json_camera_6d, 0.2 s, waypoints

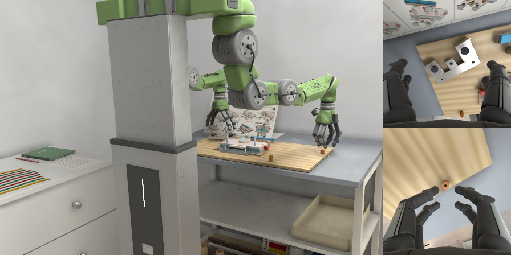R 577 69 1579, 5 98 21, 91 -13 40, 29, tips 18 -22 146, 18 23 146, -18 23 146, -18 -23 147. L 153 -5 1955, 4 98 21, 66 13 -74, 126, tips 18 84 141, 18 -83 141, -18 -83 141, -18 83 141. Base. Camera 485, -5 -98 -21
{"right": {"position": [0.577, 0.069, 1.579], "rotation": [-0.413, -0.168, 0.895, 0.909, -0.127, 0.396], "gripper": 0.029, "thumb": [0.018, -0.022, 0.146], "index": [0.018, 0.023, 0.146], "middle": [-0.018, 0.023, 0.146], "ring": [-0.018, -0.023, 0.147]}, "left": {"position": [0.153, -0.005, 1.955], "rotation": [0.752, -0.165, 0.638, 0.658, 0.129, -0.742], "gripper": 0.126, "thumb": [0.018, 0.084, 0.141], "index": [0.018, -0.083, 0.141], "middle": [-0.018, -0.083, 0.141], "ring": [-0.018, 0.083, 0.141]}, "base": [0.000, 0.000, 0.000]}

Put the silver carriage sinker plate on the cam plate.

{"right": {"position": [0.577, 0.069, 1.579], "rotation": [-0.413, -0.168, 0.895, 0.909, -0.128, 0.396], "gripper": 0.029, "thumb": [0.018, -0.022, 0.146], "index": [0.018, 0.023, 0.146], "middle": [-0.018, 0.024, 0.147], "ring": [-0.018, -0.023, 0.147]}, "left": {"position": [0.155, -0.004, 1.955], "rotation": [0.633, -0.191, 0.750, 0.773, 0.102, -0.626], "gripper": 0.126, "thumb": [0.018, 0.084, 0.141], "index": [0.018, -0.084, 0.141], "middle": [-0.018, -0.083, 0.141], "ring": [-0.018, 0.084, 0.141]}, "base": [0.000, 0.000, 0.000]}
